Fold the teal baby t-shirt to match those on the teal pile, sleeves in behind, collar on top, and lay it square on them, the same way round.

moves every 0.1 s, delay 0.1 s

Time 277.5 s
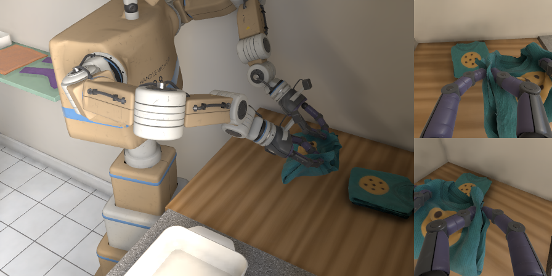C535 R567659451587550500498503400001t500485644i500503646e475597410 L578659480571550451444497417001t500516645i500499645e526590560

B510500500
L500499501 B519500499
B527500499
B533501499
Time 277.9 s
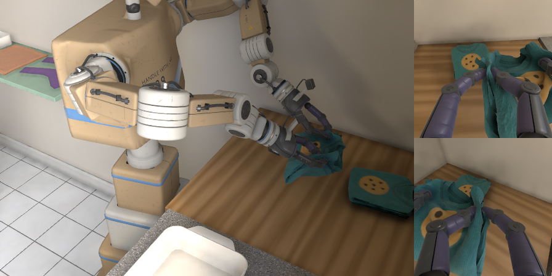C535 R572659449587550500498503400001t500485644i500503646e482598408 L582658478571550450444497417001t500516645i500499645e533591558

B535501499
B534500499
B530500499
B523500500
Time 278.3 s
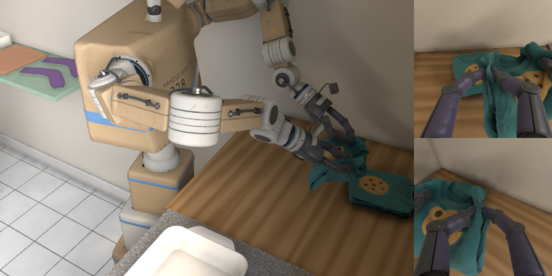C535 R586659445587550500498503400001t500485644i500503646e495597403 L597659473571550450444497417001t500516645i500499645e547590554

B513500500
hold
hold
hold
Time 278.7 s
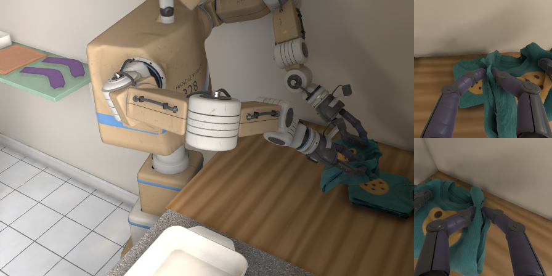C535 R590659443587550500498503400001t500485644i500503646e498597402 L601658472571550450444497417001t500516645i500499645e550590553

hold
hold
hold
hold
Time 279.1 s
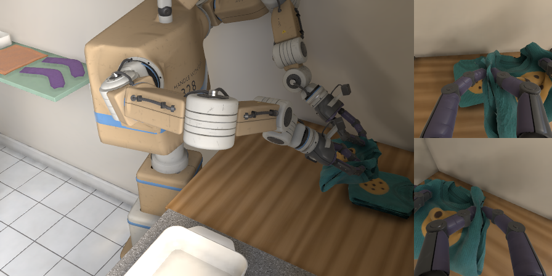C535 R591659443587550500498503400001t500485644i500503646e498597402 L601659472571550450444497417001t500516645i500499645e550590553

hold
hold
hold
hold
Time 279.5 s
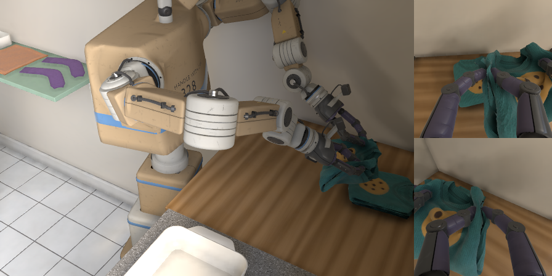C535 R590659443587550500498503400001t500485644i500503646e498597402 L601658472571550450444497417001t500516645i500499645e550590553

Le495496494
Le490491491
hold
hold
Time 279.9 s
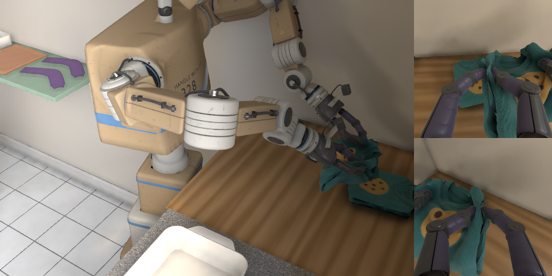C535 R590659443587550500498503400001t500485644i500503646e498597402 L601658472571550450444497417001t500516645i500499645e548587551

hold
R500498502 L500499502
R503499505 L503500504
R507501508 L507501507
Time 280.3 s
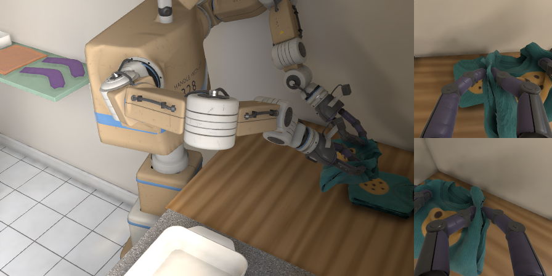C535 R591659444587550500498503400001t500485644i500503646e499597403 L602659472571550450444497417001t500516645i500499645e548588551

R510502509 L510501509e508506508
R511501508 L510501509e510509509
R510500509500499499500 L509501509e510509509
R509501509 L509502508499499499500e508509508
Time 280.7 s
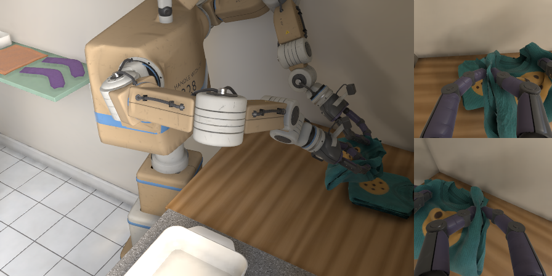C535 R596660447587550500498503400001t500485644i500503646e503599407 L606660475571550450444497417001t500516645i500499645e551590555

R509501508 L509501508e509511508
R510501508 L509501508e508509509
R510501509 L510502509e507508509
R510501509 L510502509e507509508
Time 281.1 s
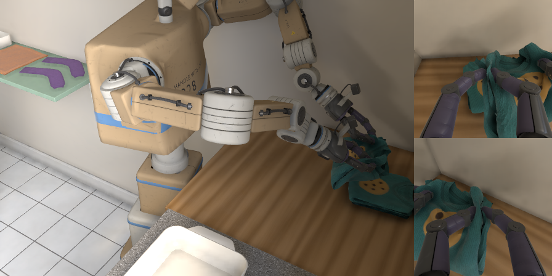C535 R601662450587549501499503400001t500485644i500503646e507600410 L611661478572549451445497417001t500516645i500499645e554593559

R509501508499499499500 L509502509e507509509
R509500508 L509501508e507509508
R509501508 L509501508499500499500e507510508
R510501508 L509502507e507512507
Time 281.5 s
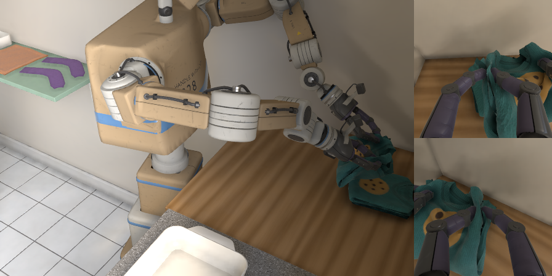C535 R606663453587549501500503400001t500485644i500503646e510602414 L616663482572549451445497417001t500516645i500499645e557596563

R510505504 L510504504e506515505
R509507499500500499500 L510507500
R509509497 L509509498500500499500
R509509496500500499500 L508509496
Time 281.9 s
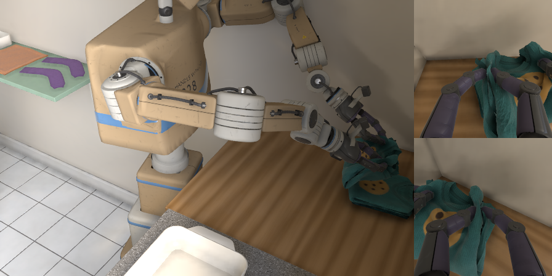C535 R610666453588548501500503400001t500485644i500503646e512605416 L620666481572548450445497417001t500516645i500499645e559601564

R509509497500500499500 L509509497499500499500e502518495
R508508498 L508508497499500499500e503521498
R505504499500500499500 L505504500
hold
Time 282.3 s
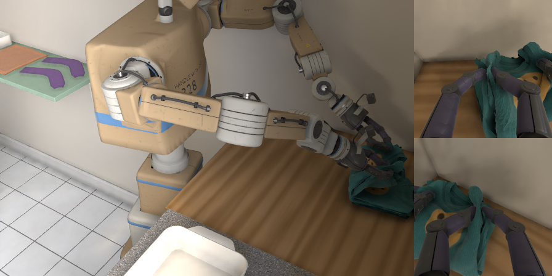C535 R614670452588547501499503400001t500485644i500503646e514608418 L624670480573547450445497417001t500516645i500499645e560607563

hold
hold
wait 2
R499499502 L499499501
hold
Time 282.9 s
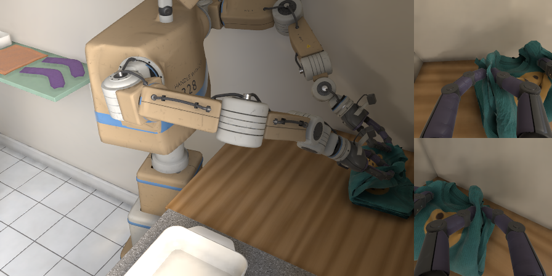C535 R614670452588547501500503400001t500485644i500503646e514608418 L624670480573547450445497417001t500516645i500499645e560607563

hold
hold
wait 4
Le497497494
Le494491488
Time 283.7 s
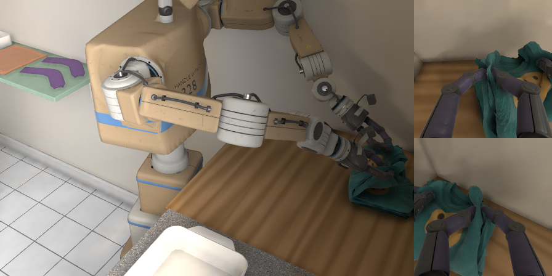C535 R614670452588547501499503400001t500485644i500503646e514608418 L624670480573547450445497417001t500516645i500499645e559606562

Le491487485
Le490488483
Le489489483
L499499502e492494487
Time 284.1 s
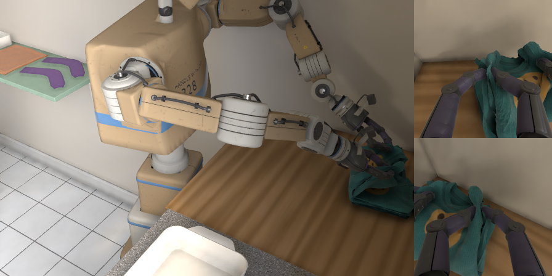C535 R614670452588547501499503400001t500485644i500503646e514608418 L624670480573547450445497417001t500516645i500499645e555600556

Le496499493
hold
hold
hold
hold
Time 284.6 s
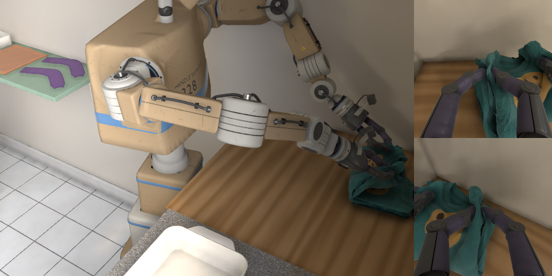C535 R614670452588547501499503400001t500485644i500503646e514608418 L624670480573547450445497417001t500516645i500499645e554599554

R501502500 L501502500
R503506500500500499500 L503506500499500499500e505517500
R504509499 L504509500e505519501
R505508499500500498500 L505509500499500499500e503518500
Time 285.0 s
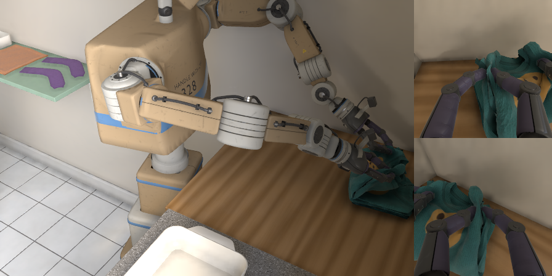C535 R615673451589546501499503400001t500485644i500503646e514611419 L625673479573546450445497417001t500516645i500499645e555603555

R504508499 L504508499e503519499
R504509499 L504509499499500499500e503521499
R504509499500500499500 L504509500499500498500e501519499
R504508499500500498500e502507505 L504508500e501519498
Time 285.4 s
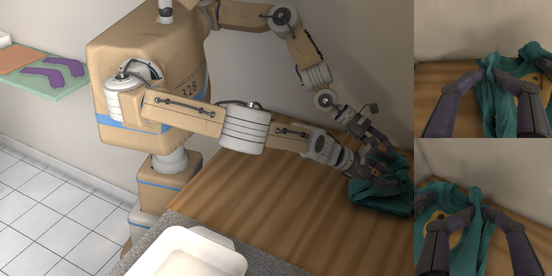C535 R618678451590545501499503400001t500485644i500503646e515615421 L628678478574544449445497417001t500516645i500499645e556610555

R504507500e502510505 L503507500e500517500
R503507500e502512505 L503507500499500499500e500518499
R502506499500500499500e502510505 L502506500e500517499
R501507499 L501506500e500517500
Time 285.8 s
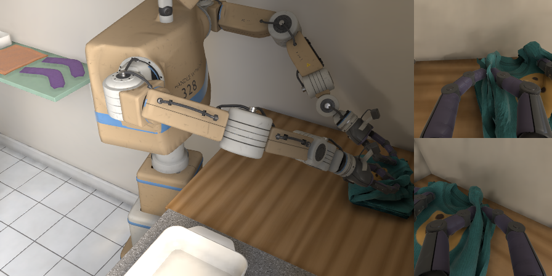C535 R620681450590543501500503400001t500485644i500503646e516618422 L630681478574543449445497417001t500516645i500499645e556615555

R501507500500500499500 L502506500
R502505500 L502506500499500499500
R501506500500500499500 L501505500
R501506500 L500506501e498515499
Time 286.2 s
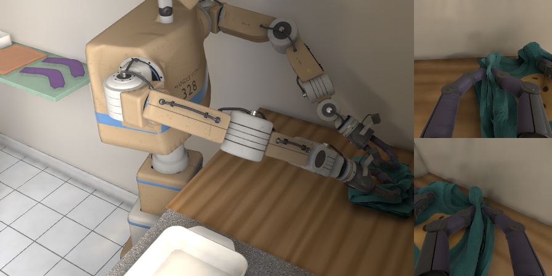C535 R621684450591542501500503400001t500485644i500503646e517621424 L631684477575542449445497417001t500516645i500499645e556620554

R500505500500500499500 L500506501500500499500e498516501
R500506500 L500506501e498518500
R500506501500500499500 L500506501499500499500
R500505501 L500505501
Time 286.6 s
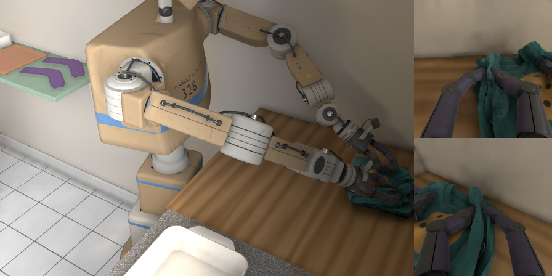C535 R622688449591541501500503400001t500485644i500503646e517624425 L632688477575541449445497417001t500516645i500499645e556626555

R500502500500500499500
R499500500 L498499501
hold
hold
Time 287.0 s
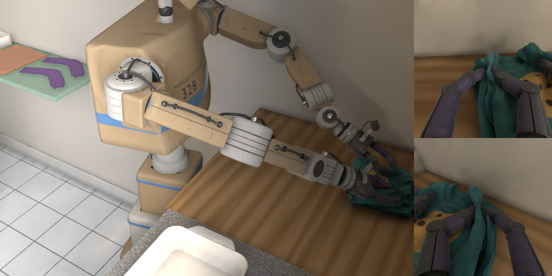C535 R622689449591541501500503400001t500485644i500503646e517625425 L632689477575541449445497417001t500516645i500499645e555627555

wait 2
Rt500526486i500462469 L499498502t500473485i500537470
R498498500t500509495i500486488 Lt500490495i500513490e499507501
R498497499t500488501i500519500 L499498503t500511500i500480500
Rt500480502i500531501 Lt500519501i500467501
R498498499499500500500t500477502i500534501 L499497503t500521502i500464502e501507502
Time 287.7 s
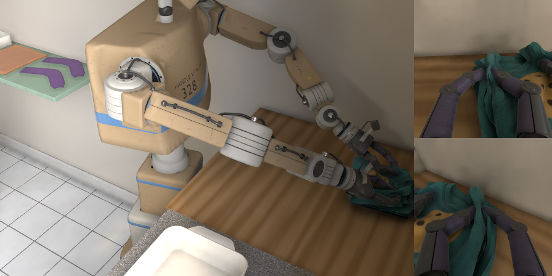C535 R622688449591541501500503400012t500481644i500510645e517625425 L632689477575541449445497417012t500520644i500492644e556628556

R498498498t500487501i500521500 L500497504500499499500t500512501i500478501
R498498498t500497500i500507500 L500498505t500503500i500493500
R498498498 L499498504501499500500t500499500
R497498498499501500500 L499497504501499500500
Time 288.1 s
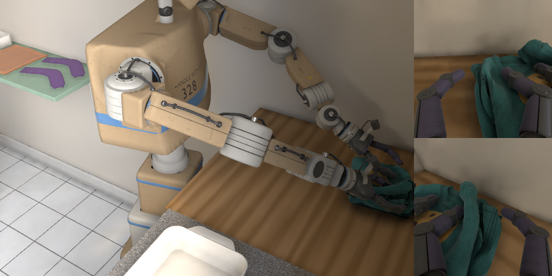C535 R622688448591541501500503400055t500464646i500536646e517625424 L633688478576541449446497416055t500536646i500464646e556628557

R497497498t500502500i500497500 L500497504
R498497498t500508499i500488498 L500498505500499499500
R498498497499500500500t500513498i500481496 L500498505500498499500
R498498497i500485497 L500498504
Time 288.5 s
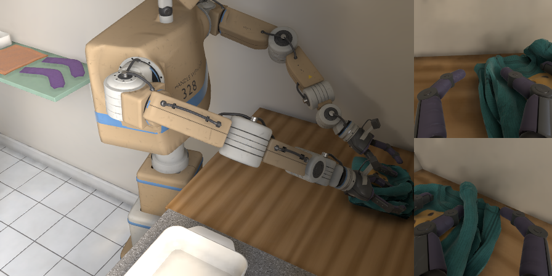C535 R621688446591541499499501400037t500472645i500525645e516624424 L633688480577540451447498415053t500535646i500465646e557628558

R498498498i500493499 L500497504501499500500
R498498498t500503500i500499501 L500497505501499500500
R498498497499501500500t500502501 L500497505
R498497497t500500501i500502501 L500498504500499499500
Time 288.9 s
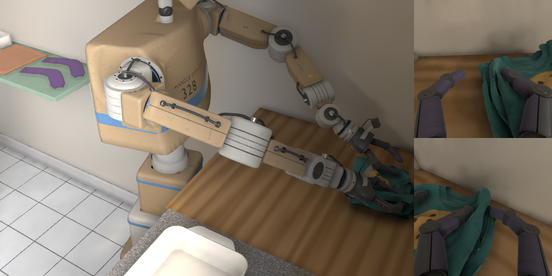C535 R621688445591541499499501400024t500478644i500519644e516624423 L634688481578541453449499414053t500535646i500465646e557628558

R498497498t500500501i500502501 L499498504501499499500
R498498499t500487501i500515502
L499498502500499500500
hold
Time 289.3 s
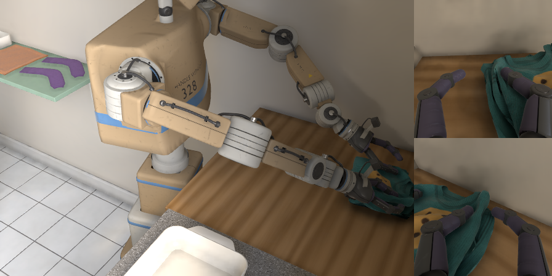C535 R621688444591541498498500400038t500472646i500526646e516624423 L634688482579541454449500414053t500535646i500465646e557627558

hold
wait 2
Ri500501500
L497497502
hold
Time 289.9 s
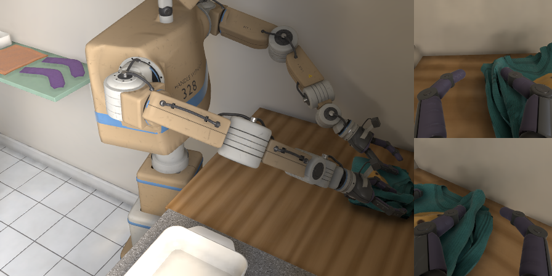C535 R621688444591541498498500400052t500465646i500534647e516624423 L634688482579541454450500413053t500535646i500465646e557627558

hold
hold
R498497500505503499500
R497495500511507499500
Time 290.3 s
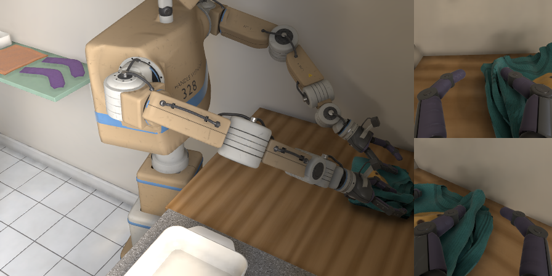C535 R621688444591541498497501400052t500465646i500534647e516624422 L634688482579541454450500413053t500535646i500465646e557627558

R496494500513508499500
R496494500513508499500
R496495500513508499500
R497495500513508500500
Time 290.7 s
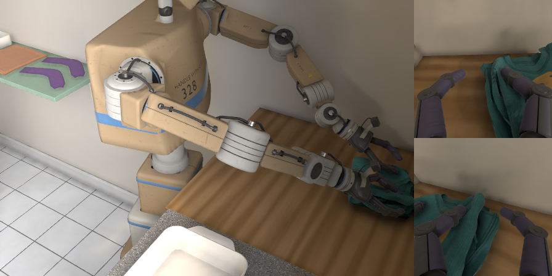C535 R620686443591540495486520403052t500465646i500534647e514625420 L634688482579541454450500413053t500535646i500465646e557627558

R497494500514508500500
R497495500514508499500
R496498500513509499500
R497501499512509498500
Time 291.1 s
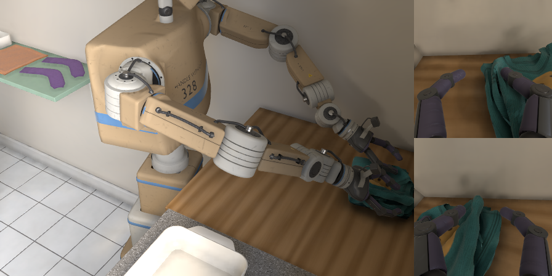C535 R619685443591541492475539411052t500465646i500534647e513627419 L634688482579541454450500413053t500535646i500465646e557627558

R497503499513509498500
R497503499513509498500
R497502499513508498500
R497502499513509498500
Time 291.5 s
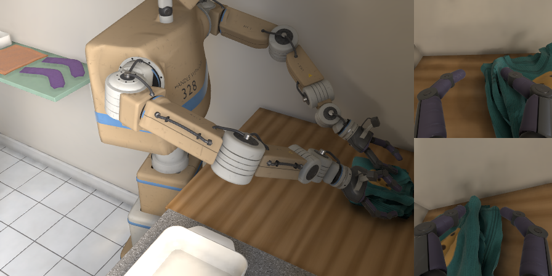C535 R618687442591541488465556425052t500465646i500534647e512632418 L634688482579541454450500413053t500535646i500465646e557627558

R497503499513509498500
R497502500512508498500
R497500500507505499500
hold
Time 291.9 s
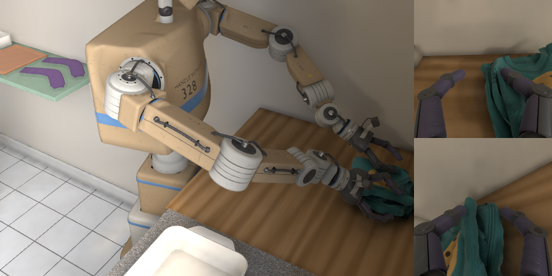C535 R617688441590541485459569441052t500465646i500534647e511635419 L634688482579541454450500413053t500535646i500465646e557627558

hold
R499499501500500500500
Rt500494500i500506500
R500499502t500490500i500510500
R500500502
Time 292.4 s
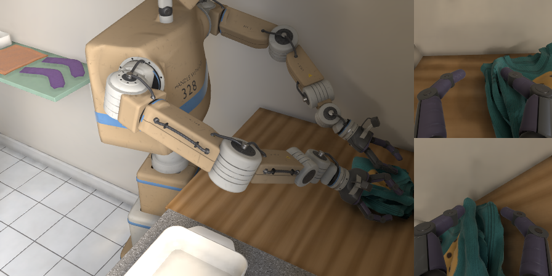C535 R617688442590541484458570442062t500460646i500539647e511635419 L634688482579541454450500413053t500535646i500465646e557627558

R500500503
R500500503
R501500503
R501500502
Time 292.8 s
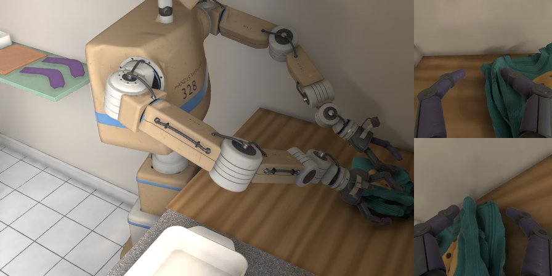C535 R618689442590541484458570442072t500456646i500544647e512636420 L634688482579541454450500413053t500535646i500465646e557627558

R501500503
R500500502
hold
R499499501
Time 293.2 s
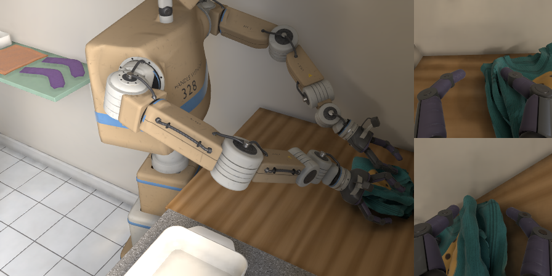C535 R619690443590541484458570442072t500456646i500544647e512637421 L634688482579541454450500413053t500535646i500465646e557627558

hold
hold
R500498505
R502498510
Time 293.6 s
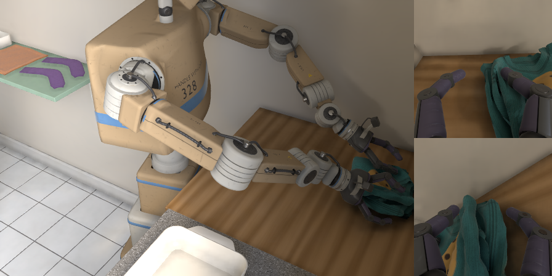C535 R619690443590541484458570442072t500456646i500544647e512637422 L634688482579541454450500413053t500535646i500465646e557627558

R503498513
R502497512
R501495510
R501493507
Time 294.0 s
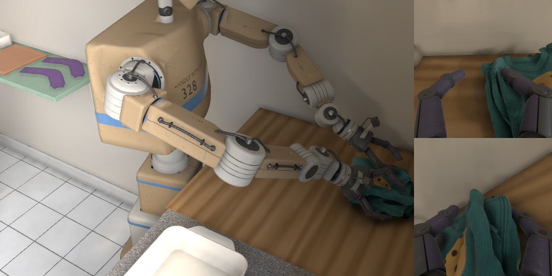C535 R621690448590541484458570442072t500456646i500544647e514637426 L634688482579541454450500413053t500535646i500465646e557627558

R501491506
R501490506
R500490505
R500490505
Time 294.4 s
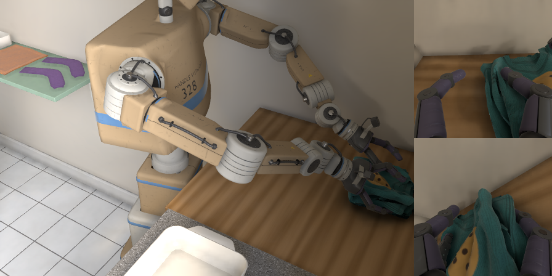C535 R621686450590541484458570442072t500456646i500544647e515636426 L634688482579541454450500413053t500535646i500465646e557627558

R500490505
R500491505
R500493506
R501495508
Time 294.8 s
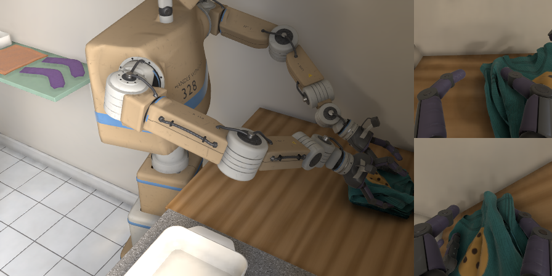C535 R622683452590541484458570442072t500456646i500544647e516634427 L634688482579541454450500413053t500535646i500465646e557627558

R502495509
R502495509
R501495509
R501496508
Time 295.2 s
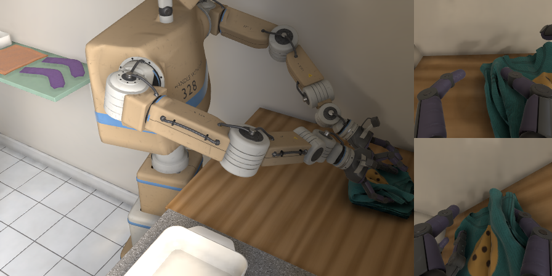C535 R623682456590541484458570442072t500456646i500544647e517634430 L634688482579541454450500413053t500535646i500465646e557627558

R500497505
hold
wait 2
R499498501
hold
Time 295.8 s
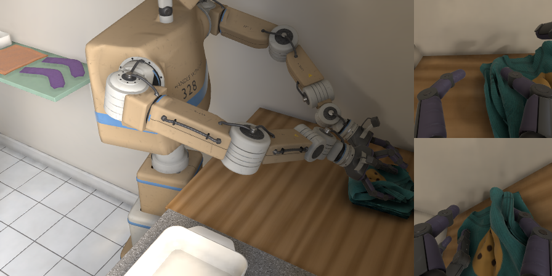C535 R624682457590541484458570442072t500456646i500544647e517634431 L634688482579541454450500413053t500535646i500465646e557627558

R496498501
R491499500
R488499499
R487499499
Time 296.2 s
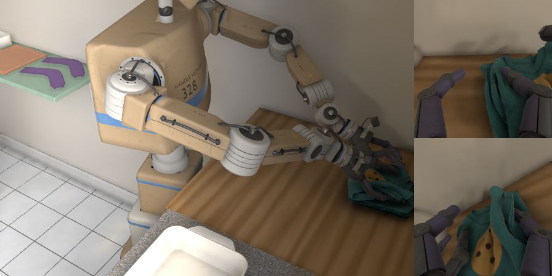C535 R621682457590541484458570442072t500456646i500544647e516634429 L634688482579541454450500413053t500535646i500465646e557627558

R487499499
R487499500
R488499499
R488499497
